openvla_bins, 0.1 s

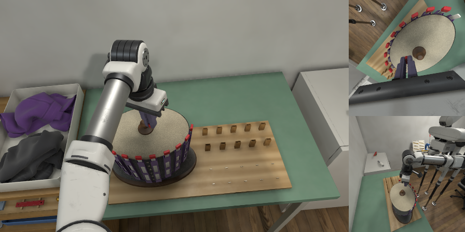R -64 17 701, 12 61 78, -89 -28 35, 6. Base. Camera 868, -6 -60 -79

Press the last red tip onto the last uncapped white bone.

116 129 128 128 120 117 1 128 128 128
